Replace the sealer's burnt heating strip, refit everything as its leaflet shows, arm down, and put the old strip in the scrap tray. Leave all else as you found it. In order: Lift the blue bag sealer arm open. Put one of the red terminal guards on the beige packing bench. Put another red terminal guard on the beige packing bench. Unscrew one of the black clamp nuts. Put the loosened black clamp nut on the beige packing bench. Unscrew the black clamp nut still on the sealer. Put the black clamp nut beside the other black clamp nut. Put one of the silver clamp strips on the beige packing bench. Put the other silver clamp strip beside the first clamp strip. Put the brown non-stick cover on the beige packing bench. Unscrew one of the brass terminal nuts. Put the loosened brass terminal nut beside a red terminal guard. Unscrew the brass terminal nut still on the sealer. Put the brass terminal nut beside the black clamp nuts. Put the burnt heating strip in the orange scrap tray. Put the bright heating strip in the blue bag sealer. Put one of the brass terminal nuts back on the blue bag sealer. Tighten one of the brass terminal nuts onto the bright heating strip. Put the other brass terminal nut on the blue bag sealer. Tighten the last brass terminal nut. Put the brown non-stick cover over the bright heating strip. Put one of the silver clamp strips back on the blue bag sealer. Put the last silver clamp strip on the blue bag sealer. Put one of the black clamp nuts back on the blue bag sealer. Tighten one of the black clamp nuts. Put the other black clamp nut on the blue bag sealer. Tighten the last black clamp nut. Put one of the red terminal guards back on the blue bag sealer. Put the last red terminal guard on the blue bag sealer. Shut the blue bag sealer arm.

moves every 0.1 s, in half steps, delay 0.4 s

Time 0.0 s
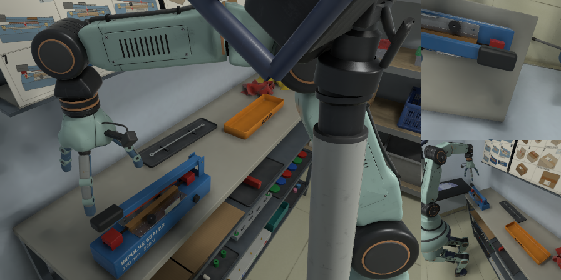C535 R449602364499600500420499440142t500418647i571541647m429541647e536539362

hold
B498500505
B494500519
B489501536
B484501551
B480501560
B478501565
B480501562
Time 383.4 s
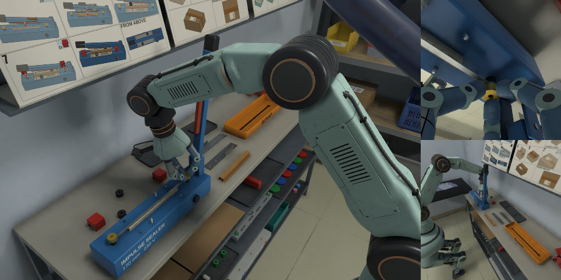C535 R485641413529596504541484590012t500486645i512508646m489508644e538551371

hold
R500504498500500500500t500512494i484489489m509491494
Rt500505498i493495496m504496498
Rt500499500i501500500m499500500
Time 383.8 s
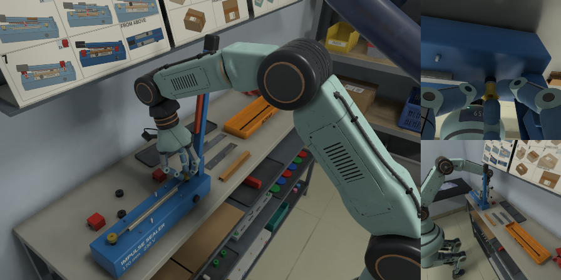C535 R486641414526596488582485556012t500485645i513507646m489507644e537554376

Rt500497500i502501500m497502500
Ri502501500
Rm497501501
R498500500500496502500
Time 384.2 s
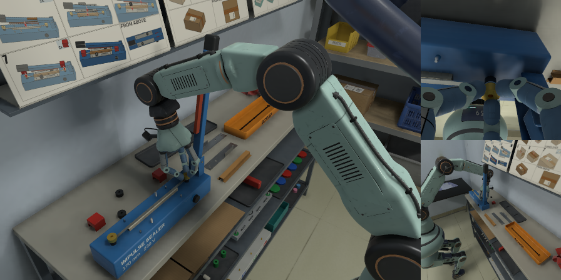C535 R486641414526596487582485555012t500485646i513507646m490507644e537554376

R496494500500468502500
R492488497500430502500m498500501
R493488493500410500500i501500500
R499494492500406500500t500499500i501501500m498501501
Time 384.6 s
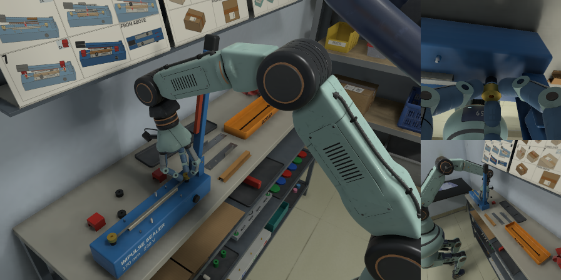C535 R486641414526596487582485555018t500482646i516509646m488509643e537554376

R501498492500404500500t500498501m497501502
R503500492500406500500i501501500
R505500492502406500500i501501500
R505500492502406500500m499500500
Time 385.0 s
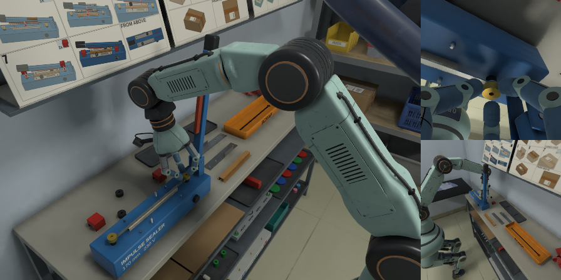C535 R484639413529596499552485584019t500482646i516509646m486509645e537552372

R507498493500406500500
R508498497500406500500m499500500
R508500499500406500500
R508500499500406500500
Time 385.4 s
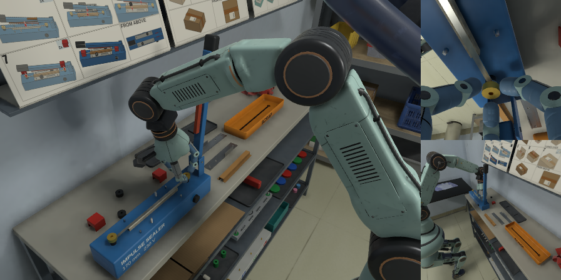C535 R485639412522596519483484597023t500480647i517510646m484510646e543545366

R508500499498406500500
R510500501498404500500
R507506507500406500500
R501512510500410500500
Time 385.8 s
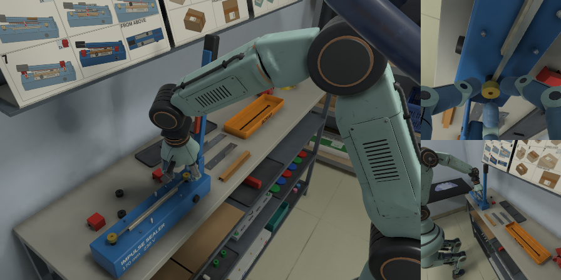C535 R486639412504595530423484562024t500480647i517510646m483510646e552539361

R499512508500438500500
R500506504500472500500
hold
hold
